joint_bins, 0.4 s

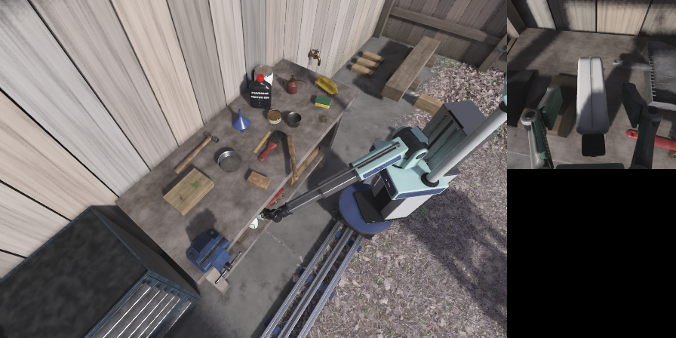R joints -11 60 199 199 -75 -40 -80, 941 25 536, 69 -50 -52, -59 -81 0, 72. Torso joints 588. Base. Camera 935 741 2174, -3 -54 -84, -99 12 -4

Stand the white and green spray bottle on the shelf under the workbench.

125 127 124 124 128 126 130 190 128 128 128 128
